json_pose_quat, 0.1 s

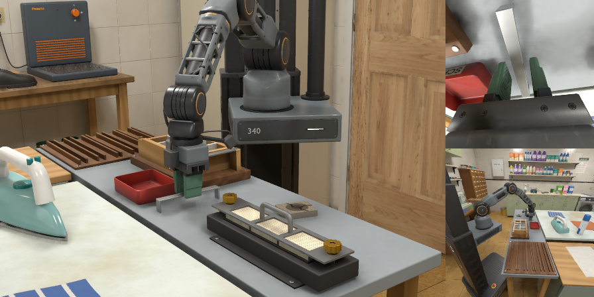R 567 -227 30, 0 0 -100, 86 50 0, 31. Base. Camera 1791 -193 460, -96 3 -27, 4 100 -2
{"arm": {"position": [0.567, -0.227, 0.030], "rotation": [0.002, 0.498, 0.867, -0.001], "gripper": 0.031}, "base": [0.000, 0.000, 0.000]}

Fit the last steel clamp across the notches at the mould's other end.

{"arm": {"position": [0.566, -0.226, 0.028], "gripper": 0.000}}
